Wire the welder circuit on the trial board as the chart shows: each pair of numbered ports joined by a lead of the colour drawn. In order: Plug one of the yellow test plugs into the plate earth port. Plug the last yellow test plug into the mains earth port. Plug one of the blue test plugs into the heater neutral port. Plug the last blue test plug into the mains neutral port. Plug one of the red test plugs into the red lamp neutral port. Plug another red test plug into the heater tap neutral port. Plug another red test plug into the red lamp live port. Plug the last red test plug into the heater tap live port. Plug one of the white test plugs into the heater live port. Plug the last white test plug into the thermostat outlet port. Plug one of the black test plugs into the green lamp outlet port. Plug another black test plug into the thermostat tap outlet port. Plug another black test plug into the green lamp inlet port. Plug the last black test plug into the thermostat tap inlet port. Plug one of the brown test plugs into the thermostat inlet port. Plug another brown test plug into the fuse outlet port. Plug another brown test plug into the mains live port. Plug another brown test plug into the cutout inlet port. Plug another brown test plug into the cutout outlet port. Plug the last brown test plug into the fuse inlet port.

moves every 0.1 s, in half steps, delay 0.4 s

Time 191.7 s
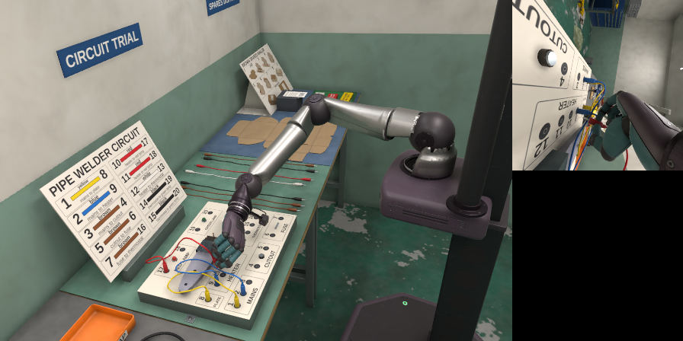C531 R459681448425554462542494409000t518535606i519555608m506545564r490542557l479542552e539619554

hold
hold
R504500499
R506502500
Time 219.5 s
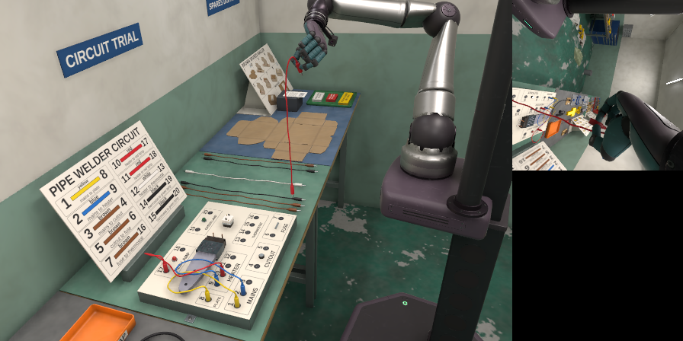C531 R520579518429558460548500413000t518535607i519555608m507544566r490542559l478541554e628561560

R482498423e473482483
R487498437t500506498i501494497m500500499e477484484
R488500448t500504499i501496498
R491498461t500502499i500497498m500499501r500500501
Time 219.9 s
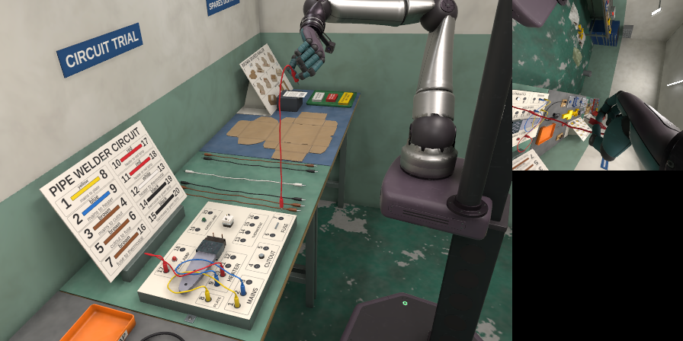C531 R515579501429557460549500413000t518535606i519555608m507545564r490543557l478542552e623556556

R495498470m500499502r500499502l501499501
R499498481i501497498m500499503l501499502
hold
hold
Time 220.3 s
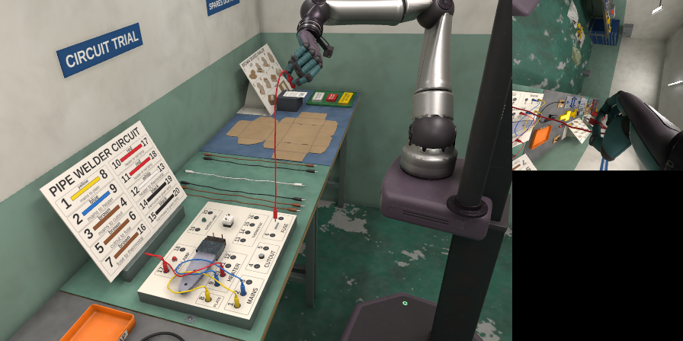C531 R513579491429557460549500413000t518535607i519555608m507545563r490543557l478542551e620554554

hold
hold
hold
R502500500
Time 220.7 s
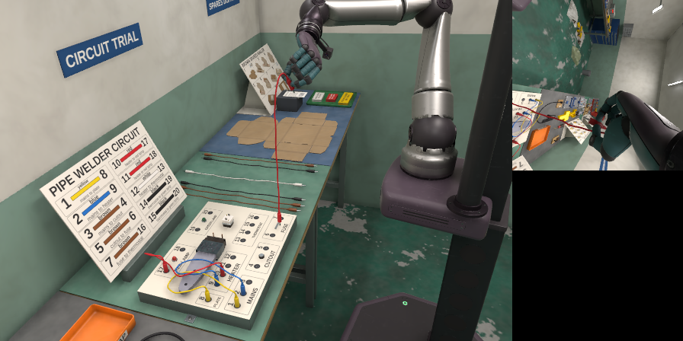C531 R512579489428557460549500413000t518534607i519555608m507544566r490542558l479541553e619553553

hold
hold
R503538503
R502574507e497514520
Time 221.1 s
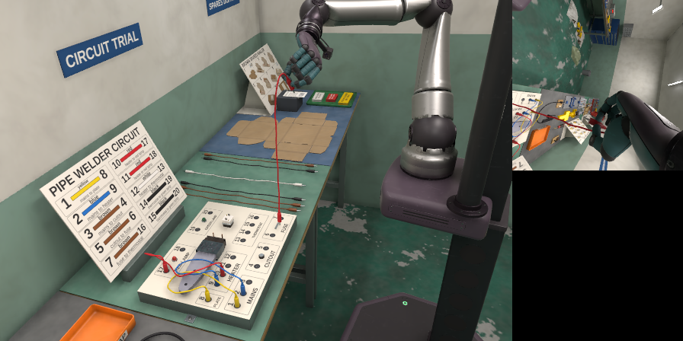C531 R512579489428557459549500413000t518534607i519555608m507544566r490542559l479541553e619553553

R485598511e479518526
R461594515t501504498r500500501e456518526
R431580522500504500500i500496498e430516524
R408568529500510500500t501505498m500500499r500500499l500500499
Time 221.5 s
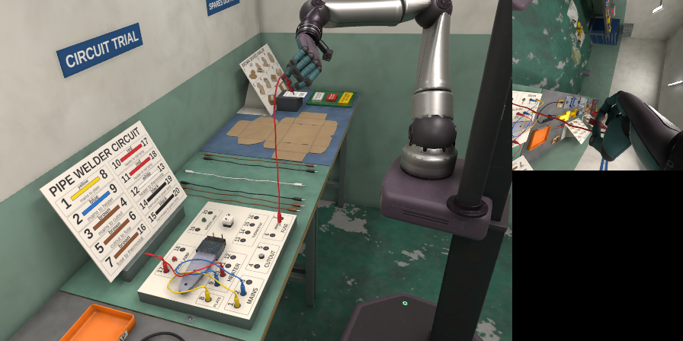C531 R512584489429557459549500413000t518534607i519555608m507544566r490542559l479541553e619555555

R402558531500524500500i501495497m500501498r499501498
R404552530500536502500t500506497i501494497l500501498
R415544526499546504500t500507497m500501498r500501498
R424542524501550504500
